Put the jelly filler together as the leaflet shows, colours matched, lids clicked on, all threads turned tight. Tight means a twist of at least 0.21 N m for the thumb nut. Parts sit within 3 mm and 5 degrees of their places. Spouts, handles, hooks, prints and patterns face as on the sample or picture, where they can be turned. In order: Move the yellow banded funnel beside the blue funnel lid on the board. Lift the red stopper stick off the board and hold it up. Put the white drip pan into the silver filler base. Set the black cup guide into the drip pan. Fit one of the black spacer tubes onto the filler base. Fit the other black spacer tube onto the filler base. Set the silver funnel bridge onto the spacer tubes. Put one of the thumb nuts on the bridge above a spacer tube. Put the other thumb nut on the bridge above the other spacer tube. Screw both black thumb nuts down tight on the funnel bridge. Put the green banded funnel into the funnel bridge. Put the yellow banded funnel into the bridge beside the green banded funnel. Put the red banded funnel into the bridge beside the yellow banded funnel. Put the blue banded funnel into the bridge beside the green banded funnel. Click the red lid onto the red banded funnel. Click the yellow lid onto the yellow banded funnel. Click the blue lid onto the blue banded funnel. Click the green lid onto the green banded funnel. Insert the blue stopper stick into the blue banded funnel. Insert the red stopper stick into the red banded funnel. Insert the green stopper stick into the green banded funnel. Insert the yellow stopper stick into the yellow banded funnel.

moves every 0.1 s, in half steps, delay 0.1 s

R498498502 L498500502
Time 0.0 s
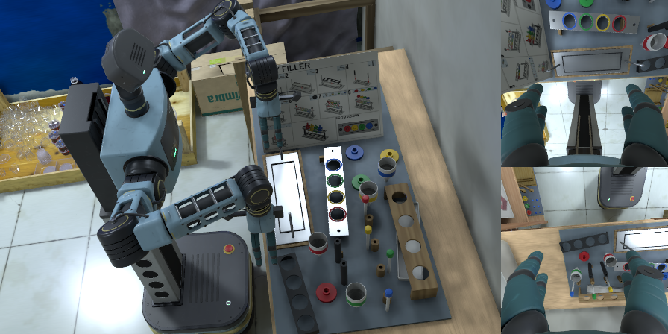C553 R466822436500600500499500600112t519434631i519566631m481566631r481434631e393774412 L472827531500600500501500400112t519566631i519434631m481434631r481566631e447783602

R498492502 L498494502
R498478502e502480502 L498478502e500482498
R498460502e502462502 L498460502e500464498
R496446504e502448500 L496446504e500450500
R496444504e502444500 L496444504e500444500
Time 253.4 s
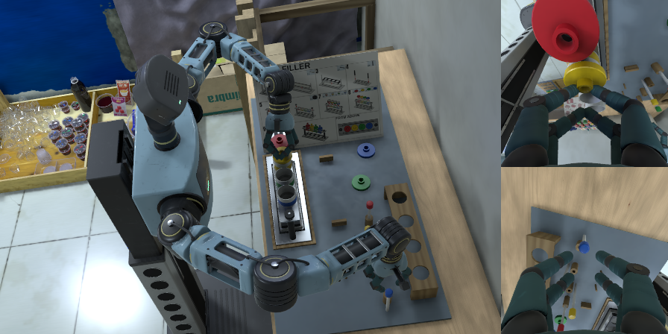C553 R539864424500600500405500467031t518477631i519523631m481524631r481476631e473791389 L475855527492586450598499482014t518516629i519485629m481495626r481506627e429810612

L496482502494500502500
L494476500492502503500t500486495i500524489m500512493r500487493
L494478498490502503500t500492498i500515494m500504498r500496498
L494484498492502503500t500494499i500512496m500501500r500499500
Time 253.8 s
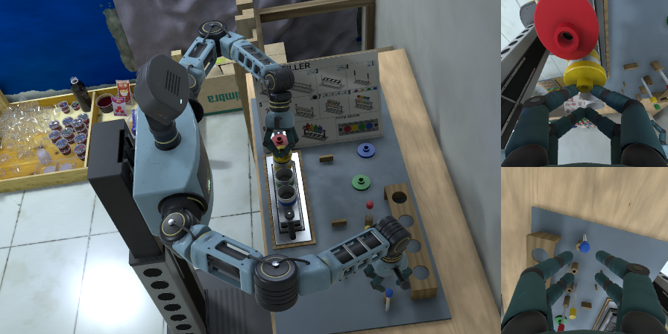C553 R539864424500600500405500467031t518477631i519523631m481524631r481476631e473790389 L474852527490584447598500482015t518516630i519485630m481495627r481506627e428809613

L496490498r500499499
Lm500502499
hold
hold
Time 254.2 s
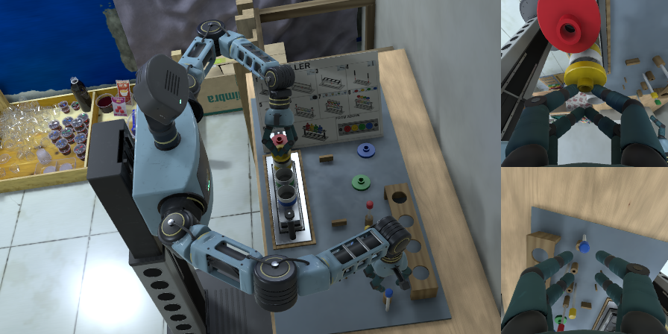C553 R540864424500600500405500467031t518477631i519523631m481524631r481476631e473790389 L474851527489583445598500481016t518517630i519485630m481494627r481507627e428809613

L498508498496500498500
L498516498
L498522498494500498500
R498500500 L498522498
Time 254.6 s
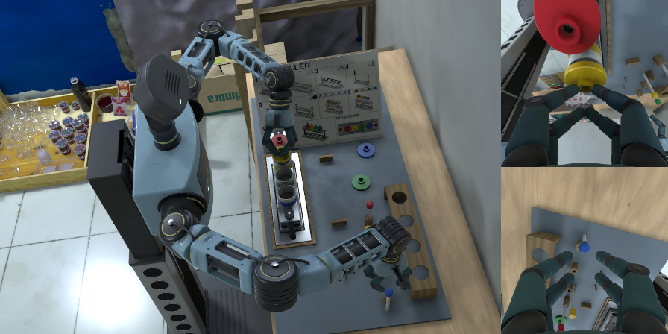C553 R539864424500600500405500467031t518477631i519523631m481524631r481476631e473790389 L474852526490582444598499481016t518517630i519485630m481494627r481507627e427810613

L498520500
L498516500
hold
hold
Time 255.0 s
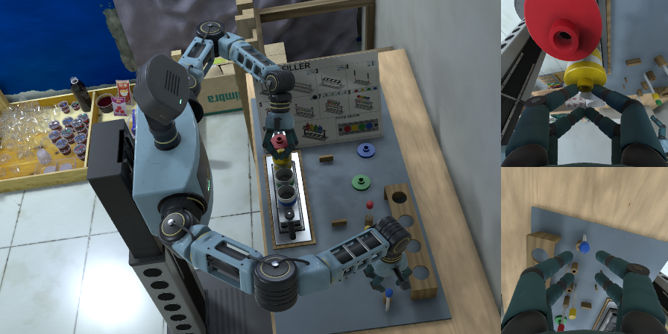C553 R540864424500600500405500467031t518477631i519523631m481524631r481476631e473791389 L474855526490581443598499481016t518517630i519485630m481494627r481507627e426810613

hold
hold
hold
Lt500492497i501512495
L498500500i501512495
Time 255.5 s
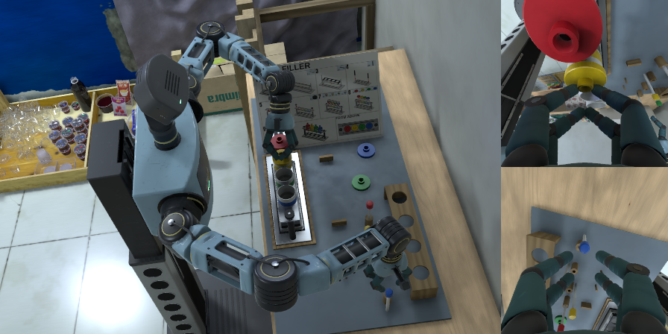C553 R540864424500600500405500467031t518477631i519523631m481524631r481476631e473791389 L474855526490581443598499481016t518517630i519485630m481494627r481507627e426810613

L498506500i501512495
L498510500i501512495
L498514500i501512495
L498518500t500491497i501513494m500503498r500496498
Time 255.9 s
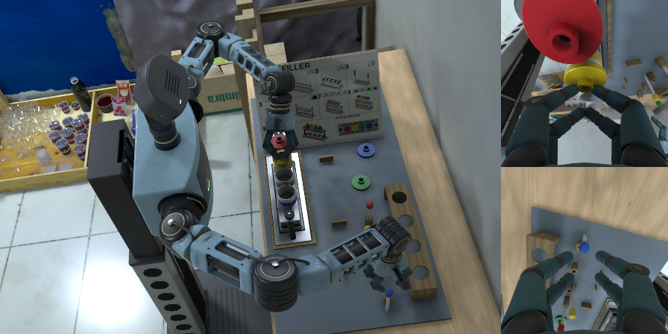C553 R539864424500600500405500467031t518477631i519523631m481524631r481476631e473791389 L474856526490581443598499481016t518517630i519485629m481494627r481507627e426810613

L498522500t500489496i502516493m500506497r500493497
Lt500487495i502520491m500509495r500490495
L498514500500500500500t501485494i500522491m500512494r500487494
L500508500t501483493i500524489m500514492r500485492
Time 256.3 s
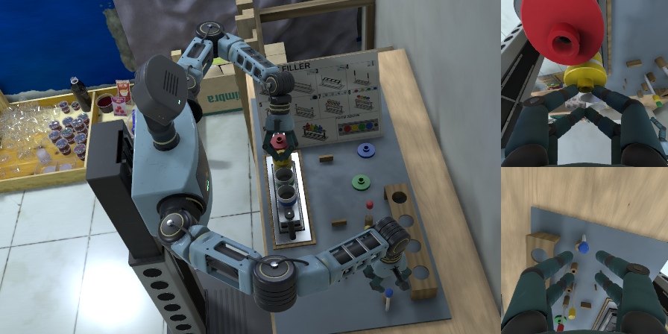C553 R539864424500600500405500467031t518477631i519523631m481524631r481476631e474791389 L474857526491582443598499482015t518517630i519485628m481495626r481506627e426811613

L500502500t501481492i500527487m500517490r500483490
L498498502
L498498502t501481492m500517490r500483490
Li500528486
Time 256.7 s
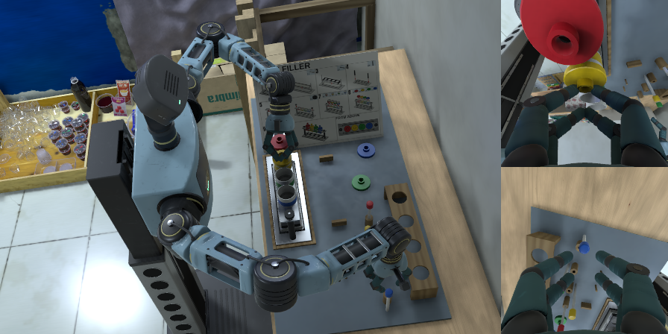C553 R540864424500600500405500467031t518477631i519523631m481524631r481476631e474791389 L474856526490582443598499481015t518516630i519485629m481495626r481506627e426811613

hold
hold
L498500500t500489496i500518493m500511495r500489495
Lt500498499i500503499m500502499r500498499
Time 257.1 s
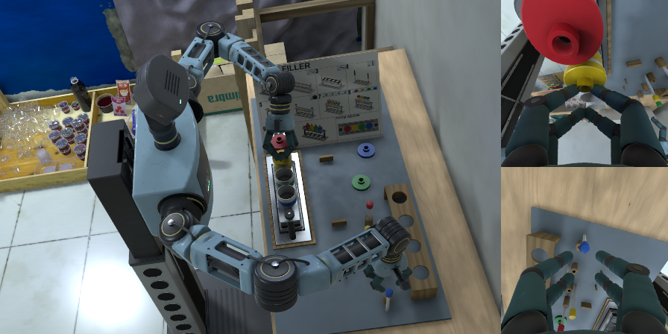C553 R539864424500600500405500467031t518477631i519523631m481524631r481476631e473791389 L474856526490582443598499481014t519516630i519486629m481495626r481506627e426811613

Lt500502500i500498500m500498500r500502500
Lt500503500i500496500m500496500r500504500
Lt500503500
Li500497500
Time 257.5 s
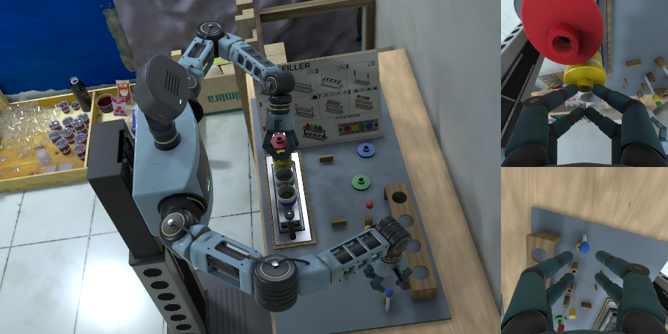C553 R540864424500600500405500467031t518477631i519523631m481524631r481476631e473791389 L474856526490582443598499481021t519520630i519482629m481491627r481510627e426811613

Lt499500500
Lt500499500
L498494500i500498500
L498478500i500497500
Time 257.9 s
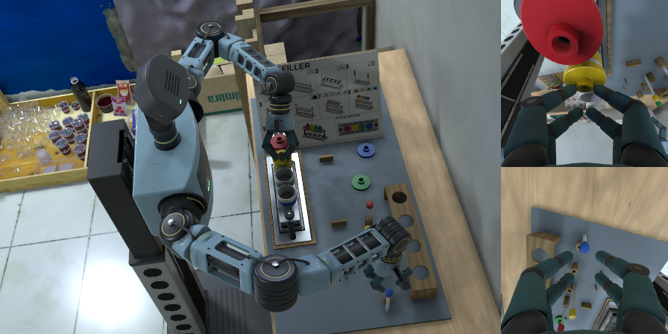C553 R540864424500600500405500467031t518477631i519523631m481524631r481476631e473791389 L474856526490582443598499481022t518519630i519481629m481491627r481510627e426811613

L502458502502498500500i500499500m500494501r500505501
L516440507504494502500t500502501i500499501m500491503r500508503
L535440516508486505500t500503501i500499501m500490503r500510503
L562470528513476509500m500492503
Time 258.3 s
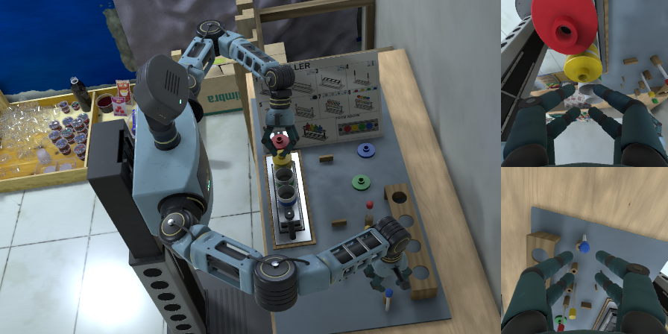C553 R539864424500600500405500467031t518477631i519523631m481524631r481476631e473791389 L477848528492583445599501486026t519521631i519479630m481482629r481518630e428809613

L584504538517468511500t500503501i500497501m500494502r500506502
L599532545521462511500t500502500m500496501r500504501
L605548547523458510500m500497501r500503501
L609554549523456510500e554512474
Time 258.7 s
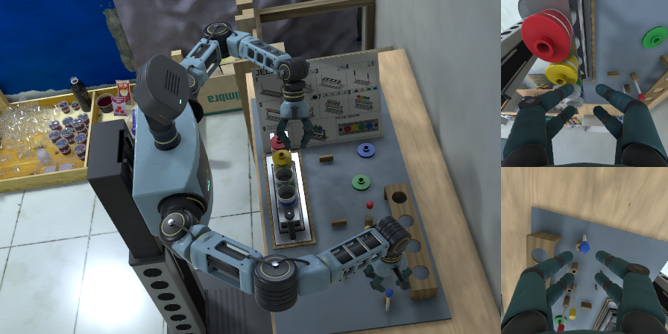C553 R540864424500600500405500467031t518477631i519523631m481524631r481476631e473791389 L491851534495587452600507503030t519523631i519477631m481478631r481522631e435811610

L609556549524454508500
L611558552522454505500m500499500r500501500
L611558552522454505500
L609560551522452503500
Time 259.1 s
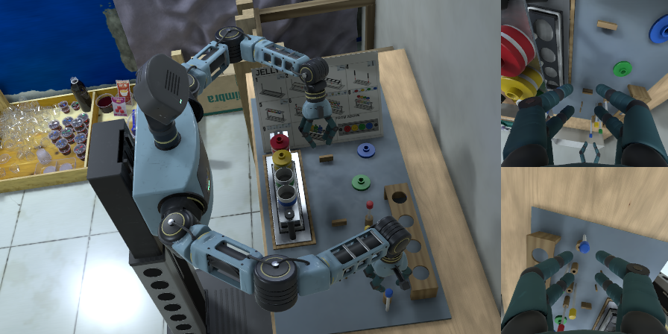C553 R539864424500600500405500467031t518477631i519523631m481524631r481476631e473790389 L509860542501592461595510528031t519523631i519477631m481477631r481523631e443813605

L609558551522452503500
L609560551520452501500
L611558552520452499500
L611560550518452497500
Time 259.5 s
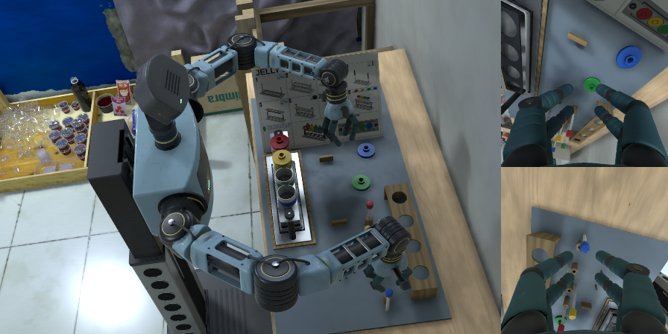C553 R540864424500600500405500467031t518477631i519523631m481524631r481476631e473790389 L529871552508596474583508555031t519523631i519477631m481476631r481523631e453816598

L607560549518452495500
L597562545516456495500
L580562537514462495500
L552562526
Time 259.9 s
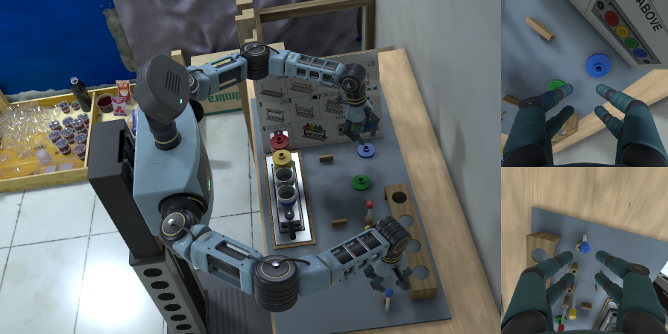C553 R540864424500600500405500467031t518477631i519523631m481524631r481476631e473790389 L544880559514598484568503573031t519523631i519477631m481476631r481524631e461818588

L527556516506486496500
L510544507
L502528504
L498514502
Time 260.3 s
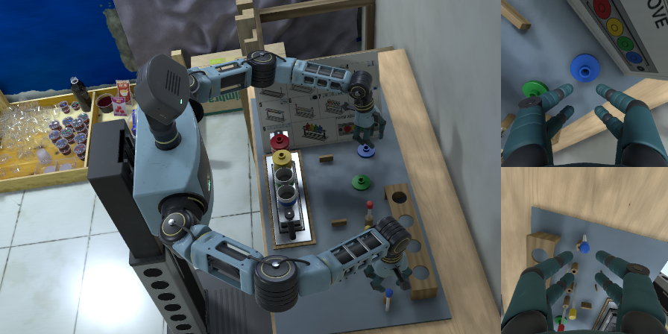C553 R540864424500600500405500467031t518477631i519523631m481524631r481476631e473790389 L547887560515598486566501576031t519523631i519477631m481476631r481524631e464820583

hold
hold
hold
hold
L496510500
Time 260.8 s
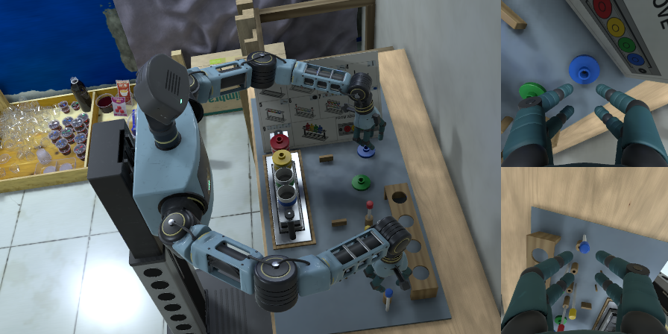C553 R540864424500600500405500467031t518477631i519523631m481524631r481476631e473790389 L547888560516598486565500576031t519523631i519477631m481476631r481524631e464821583

L496522500
L496538500
L496548500
L496548498
